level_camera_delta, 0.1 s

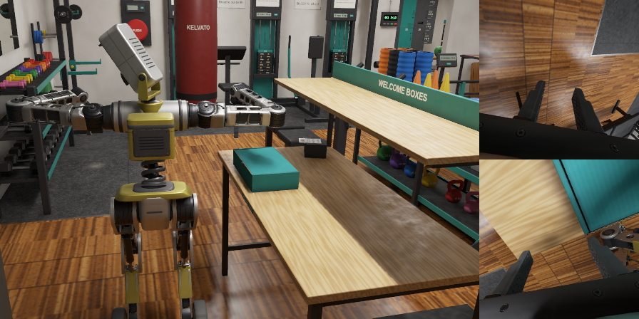R -5 598 2123, -1 100 9, 0 9 -100, 80. L -708 587 2088, 0 88 47, -9 -47 88, 40. Base. Camera 750, 1 33 94, 100 -2 0

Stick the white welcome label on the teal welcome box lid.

R501500500 L501500501 B502500467
